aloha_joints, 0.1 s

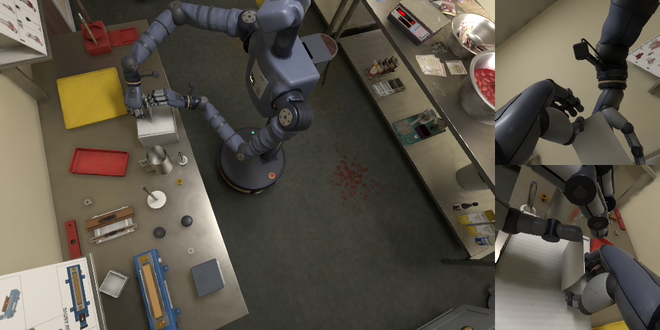R joints 79 41 -88 78 -76 53 146, 602 -157 986, -6 0 -100, 44 90 -3, 31, tips 15 25 124, 21 69 126, 4 73 126, -13 69 121, -27 70 109. L joints 26 -1 -65 91 -85 -58 88, 550 -129 1085, 96 -14 -26, -26 4 -97, 8, tips 15 -43 120, 21 -65 125, 4 -65 125, -13 -65 121, -28 -68 109. Torso joints 776. Base. Camera 493 570 2062, -22 -27 -94, -92 37 11
[0.452, -0.024, -1.140, 1.594, -1.475, -1.007, 1.539, 0.08, 0.015, -0.043, 0.120, 0.021, -0.065, 0.125, 0.004, -0.065, 0.125, -0.013, -0.065, 0.121, -0.028, -0.068, 0.109, 1.371, 0.719, -1.539, 1.364, -1.321, 0.932, 2.556, 0.32, 0.015, 0.025, 0.124, 0.021, 0.069, 0.126, 0.004, 0.073, 0.126, -0.013, 0.069, 0.121, -0.027, 0.070, 0.109, 0.776, 0.000, 0.000, 0.000]

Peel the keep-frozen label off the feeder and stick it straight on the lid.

[0.456, -0.027, -1.139, 1.581, -1.474, -1.004, 1.544, 0.17, 0.015, -0.032, 0.123, 0.021, -0.065, 0.125, 0.004, -0.065, 0.125, -0.013, -0.065, 0.121, -0.028, -0.068, 0.109, 1.364, 0.713, -1.546, 1.348, -1.320, 0.943, 2.550, 0.30, 0.015, 0.026, 0.124, 0.021, 0.069, 0.126, 0.004, 0.069, 0.127, -0.013, 0.069, 0.121, -0.027, 0.071, 0.109, 0.775, 0.000, 0.000, -0.001]
